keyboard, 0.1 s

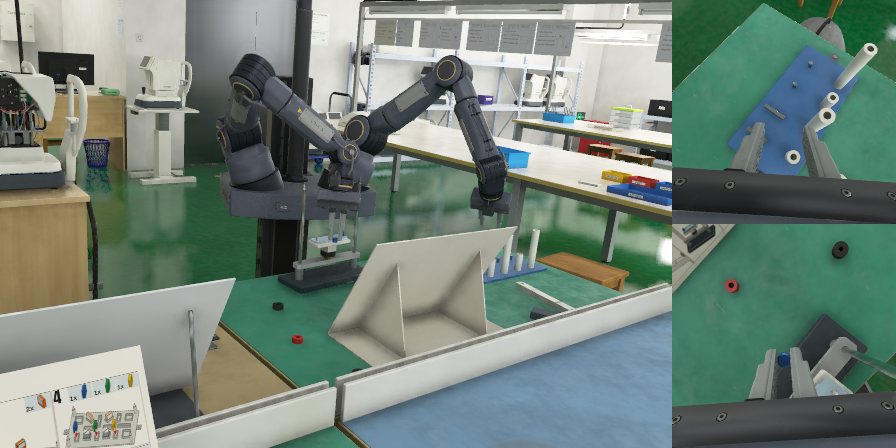R 34 480 1639, -3 96 -26, -99 0 12, 13. L 505 467 1867, 23 81 55, 92 0 -39, 40. Base. Camera 1389, 2 26 96, 100 -7 0

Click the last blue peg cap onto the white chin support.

R> a8 r4 w16 q1 x13 L> d21 r1 w9 i2 q1 l1
